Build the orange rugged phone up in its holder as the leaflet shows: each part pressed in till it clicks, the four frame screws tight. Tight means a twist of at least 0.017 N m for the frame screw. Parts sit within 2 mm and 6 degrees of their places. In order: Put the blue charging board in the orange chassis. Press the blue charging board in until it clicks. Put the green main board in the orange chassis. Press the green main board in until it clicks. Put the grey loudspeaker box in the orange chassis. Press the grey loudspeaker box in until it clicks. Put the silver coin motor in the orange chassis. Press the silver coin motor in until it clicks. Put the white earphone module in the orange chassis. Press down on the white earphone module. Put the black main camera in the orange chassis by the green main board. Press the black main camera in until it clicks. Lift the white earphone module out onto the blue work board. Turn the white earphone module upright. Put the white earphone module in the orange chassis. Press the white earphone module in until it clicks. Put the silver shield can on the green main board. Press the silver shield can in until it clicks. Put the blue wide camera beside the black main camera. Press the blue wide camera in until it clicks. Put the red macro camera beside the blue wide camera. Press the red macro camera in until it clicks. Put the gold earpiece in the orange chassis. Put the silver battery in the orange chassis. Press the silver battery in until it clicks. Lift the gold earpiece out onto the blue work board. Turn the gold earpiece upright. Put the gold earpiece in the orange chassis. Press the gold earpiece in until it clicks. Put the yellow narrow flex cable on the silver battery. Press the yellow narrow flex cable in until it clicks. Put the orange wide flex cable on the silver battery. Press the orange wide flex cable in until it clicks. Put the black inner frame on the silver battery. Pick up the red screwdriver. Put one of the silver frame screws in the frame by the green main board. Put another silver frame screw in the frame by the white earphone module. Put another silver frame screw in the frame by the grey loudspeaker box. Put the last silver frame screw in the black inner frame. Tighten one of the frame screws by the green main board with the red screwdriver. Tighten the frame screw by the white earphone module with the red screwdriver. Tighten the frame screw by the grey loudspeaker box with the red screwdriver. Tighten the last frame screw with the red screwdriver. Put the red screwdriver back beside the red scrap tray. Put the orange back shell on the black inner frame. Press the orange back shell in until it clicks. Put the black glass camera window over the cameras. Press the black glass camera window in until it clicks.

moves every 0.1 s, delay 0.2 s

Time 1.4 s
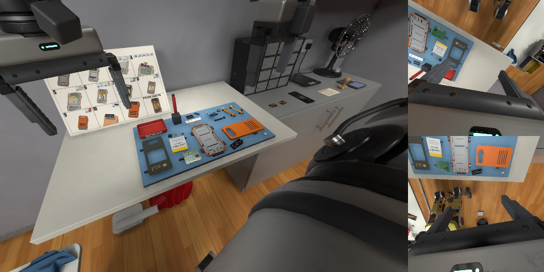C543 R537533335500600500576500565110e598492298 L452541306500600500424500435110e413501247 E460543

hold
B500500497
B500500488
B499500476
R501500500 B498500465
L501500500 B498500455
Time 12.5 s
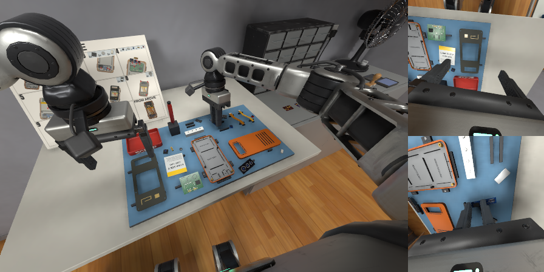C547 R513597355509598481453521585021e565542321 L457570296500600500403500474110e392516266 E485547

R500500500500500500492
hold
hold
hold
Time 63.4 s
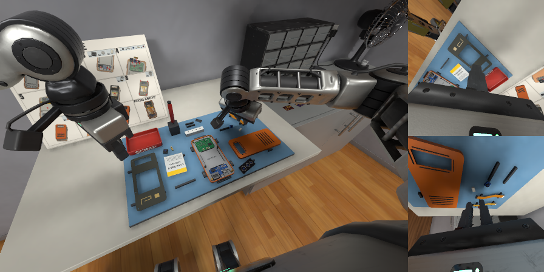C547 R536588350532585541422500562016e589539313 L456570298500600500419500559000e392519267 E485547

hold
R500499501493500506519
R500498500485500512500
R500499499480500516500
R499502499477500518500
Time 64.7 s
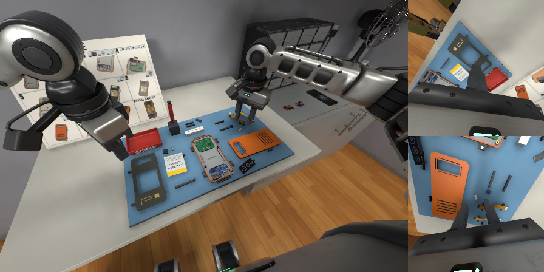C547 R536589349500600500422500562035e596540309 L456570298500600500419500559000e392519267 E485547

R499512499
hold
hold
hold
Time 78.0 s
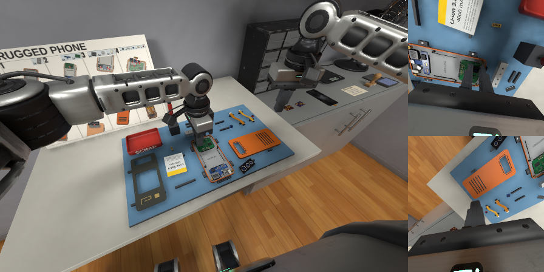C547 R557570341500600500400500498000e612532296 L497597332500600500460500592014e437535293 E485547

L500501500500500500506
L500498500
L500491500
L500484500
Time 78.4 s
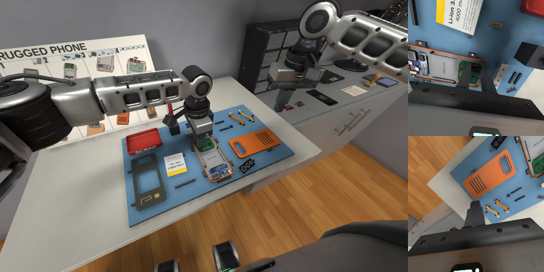C547 R557570341500600500400500498000e612532296 L497598332500600500460500591020e437536293 E485547

L500488500
hold
hold
L500500500500500500480
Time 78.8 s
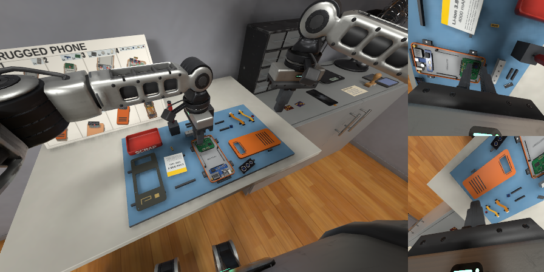C547 R557570341500600500400500498000e612532296 L497593331500600500460500592020e436533293 E485547

hold
hold
hold
L500501500
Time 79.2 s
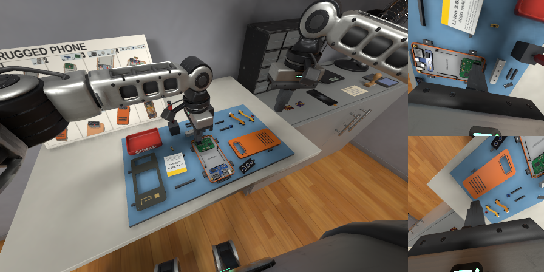C547 R557570341500600500400500498000e612532296 L497593332500600500460500592000e436533293 E485547

L500506500
L500511500
L500511500
L500509500
L500511500
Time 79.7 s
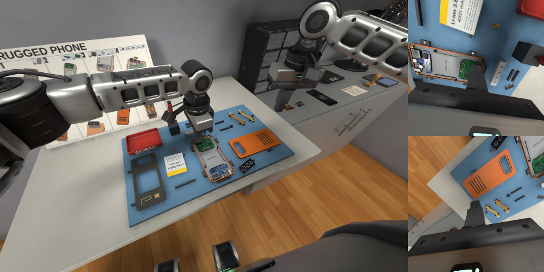C547 R557570341500600500400500498000e612532296 L497596332500600500460500592000e437535293 E485547

L500514500e502505500
L500514500e501503500
L500513500
L500509500
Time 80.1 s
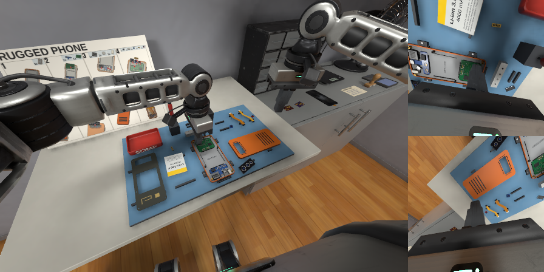C547 R557570341500600500400500498000e612532297 L497597332500600500460500591000e437536293 E485547

L500504500
L500503500
hold
hold
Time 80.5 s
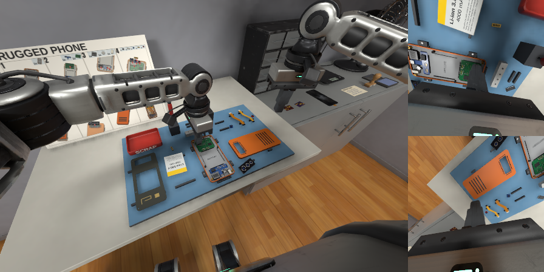C547 R557570341500600500400500498000e612532296 L497597332500600500460500592000e437535293 E485547

hold
L500494500
L502486499500500500520
L509482491
L518484480
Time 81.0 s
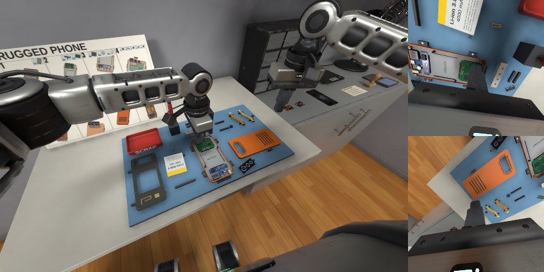C547 R557570341500600500400500498000e612532296 L497596331500600500460500592000e437534293 E485547

L528491470
L535496462e517496502
R500500500 L537502459e522497502
L536506461
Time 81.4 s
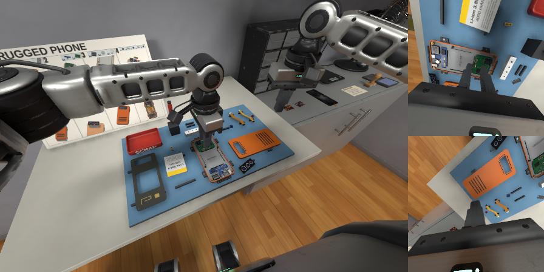C547 R557570341500600500400500498000e612532296 L504590324500600500460500592020e439531293 E485547

L528510470
L519512479
L510508489
hold
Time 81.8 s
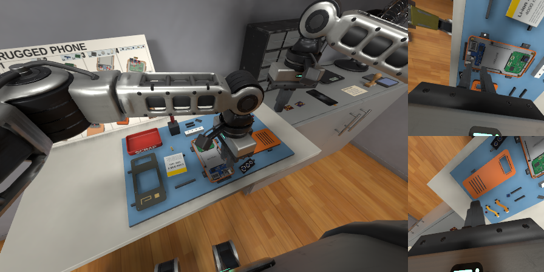C547 R557570341500600500400500498000e611532296 L519592308499600500460500592020e449532294 E485547

hold
hold
L500504500
L500509500
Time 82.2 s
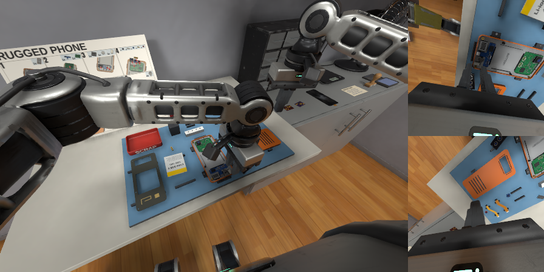C547 R557570341500600500400500498000e612532296 L522594305500600500460500592020e451533293 E485547

L500510501
L500507501
L500504500
L500503500
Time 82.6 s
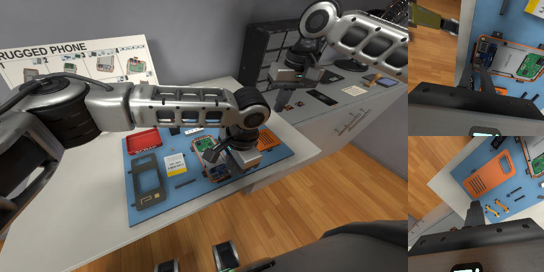C547 R557570341500600500400500498000e612532296 L522597305500600500460500591020e451535293 E485547

hold
L500500500
L500500500500500500496
hold
L500500500500500500493
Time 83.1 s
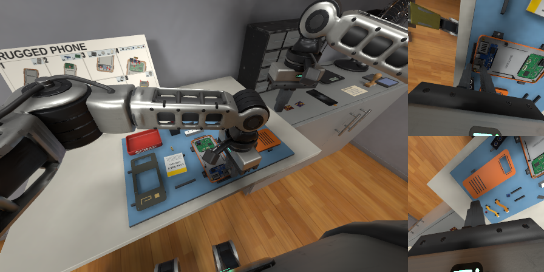C547 R557570341500600500400500498000e612532296 L522598305500600500460500592020e451535293 E485547

hold
L500500500500500500497
hold
hold
L500500500500500500496
L500500500500500500509
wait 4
L500499500
hold
L500499500
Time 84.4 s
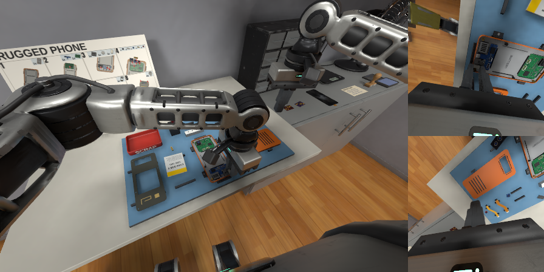C547 R557570341500600500400500498000e612532296 L522598305500600500460500592014e451535293 E485547

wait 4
L500500501
hold
L500500500
hold
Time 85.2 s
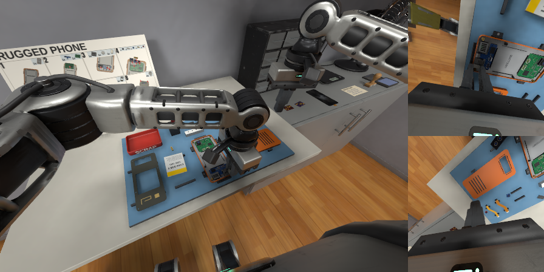C547 R557570341500600500400500498000e612532296 L522598305500600500460500592014e451535293 E485547

hold
L500501500
hold
L500501500
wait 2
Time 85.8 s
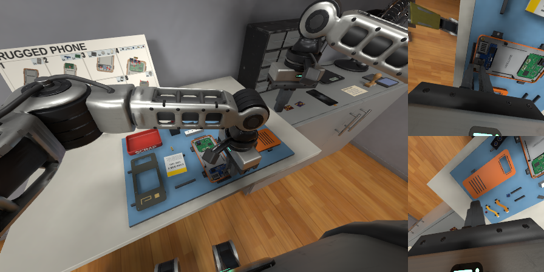C547 R557570341500600500400500498000e612532296 L522598305500600500460500592014e451535293 E485547

hold
L500498500
L500495500
L500493500
L500494500
hold
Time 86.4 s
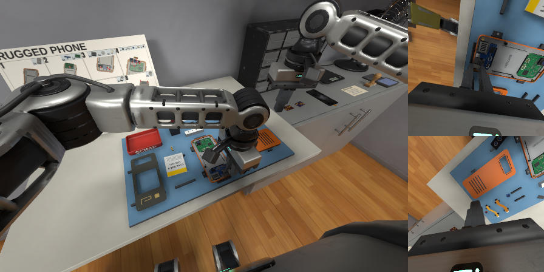C547 R557570341500600500400500498000e612532296 L522597305500600500460500592014e451535293 E485547

hold
L499502500
L500505500
L500505500
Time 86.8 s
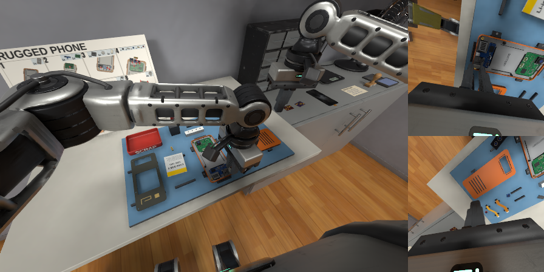C547 R557570341500600500400500498000e612532296 L522595305500600500460500592014e451534293 E485547

L500503500
L500503500
hold
L500502500
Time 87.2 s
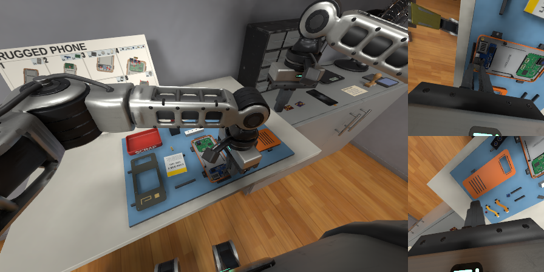C547 R557570341500600500400500498000e612532296 L522597305500600500460500592014e451535293 E485547

hold
hold
hold
L500498500
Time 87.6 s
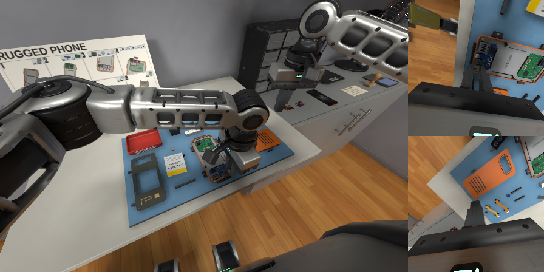C547 R557570341500600500400500498000e612532296 L522598305500600500460500592014e451535293 E485547

L500495500
L500491500
L499488500500498500500
L493487497500492500500
L487488494500484500500
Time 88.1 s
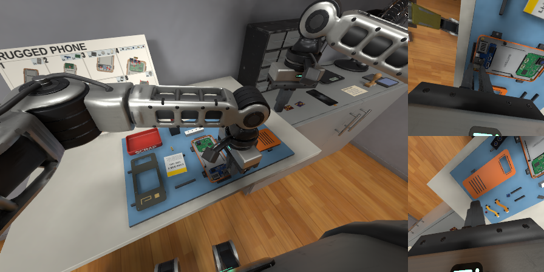C547 R557570341500600500400500498000e612532296 L522596305500600500460500592014e451534293 E485547

L483491491500475500500e481493500
L480495490500468500500e479492500
L479498490500466500500
L479499490499466500500
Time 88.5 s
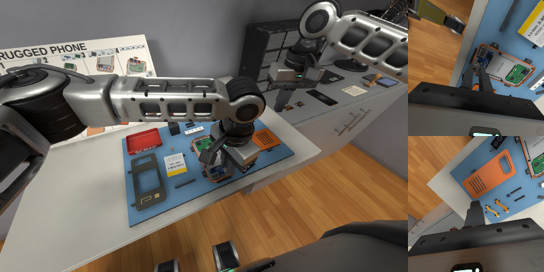C547 R557570341500600500400500498000e612532296 L517591303500600500439500580014e445532293 E485547

L479500490499465500500
L479501490500465500500
L480503490500466500500
L480504490499466500500
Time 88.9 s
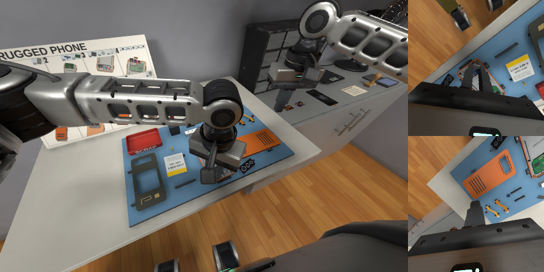C547 R557570341500600500400500498000e612532296 L507590298500600500408500538014e435531293 E485547

L479505490499466501500
L480506491500468501500e481499495
L483508492500474500500
L486510493500481500500
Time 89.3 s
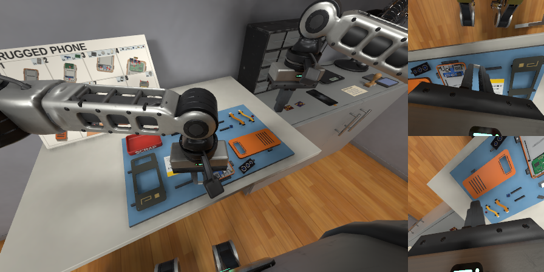C547 R557570341500600500400500498000e612532296 L498592294500600500401500487014e426532290 E485547

L492511496500490500500
L498511499
L500508500
L500506500
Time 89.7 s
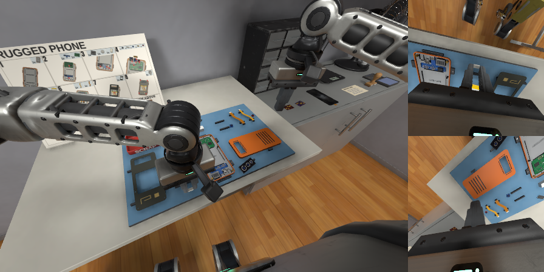C547 R557569341500600500400500498000e612532297 L493595291500600500409500459014e421533288 E485547

hold
L500501500500500500510
L500501500500500500508
hold
